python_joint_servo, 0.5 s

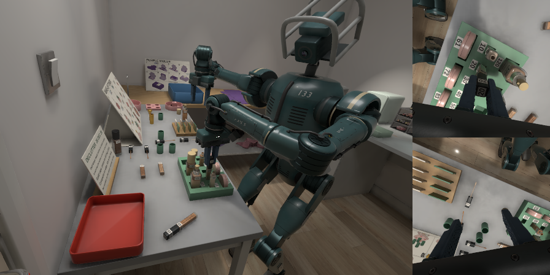R joints 105 81 -78 127 109 -109 30, 310 -330 1031, 0 0 -100, -34 94 0, 68. L joints 83 10 -81 89 83 -98 -14, 437 -24 910, 0 0 -100, 100 -4 0, 17. Torso joints 337. Base. Camera 829 479 1305, -53 -73 -43, -84 54 11
right.servo_j([1.829, 1.415, -1.363, 2.222, 1.899, -1.910, 0.524])
right.gripper.move(0.068)
left.servo_j([1.456, 0.176, -1.412, 1.559, 1.454, -1.706, -0.241])
left.gripper.move(0.017)
torso.move(0.337)
base.move(0.000, 0.000, 0.000)

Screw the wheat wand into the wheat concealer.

right.servo_j([1.830, 1.414, -1.362, 2.219, 1.901, -1.911, 0.524])
left.servo_j([1.483, 0.181, -1.447, 1.557, 1.479, -1.671, -1.311])
left.gripper.move(0.012)
torso.move(0.336)
